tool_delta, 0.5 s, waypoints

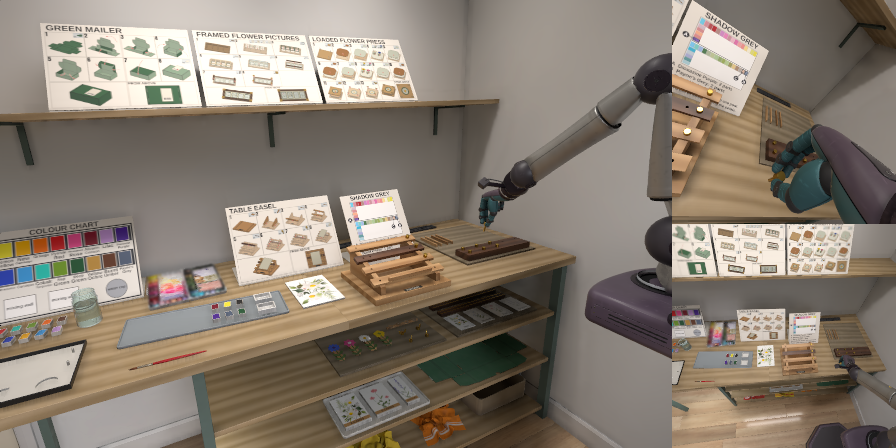R 485 353 1193, -8 98 21, -7 -21 98, 6, tips 16 32 124, 24 52 125, 6 54 125, -10 43 56, -22 42 51. Base. Camera 580, -1 27 96, 100 4 0

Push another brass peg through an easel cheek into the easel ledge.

R617479565492503500494t500507498i499497499m500495498r500500500l501500500 B500500500
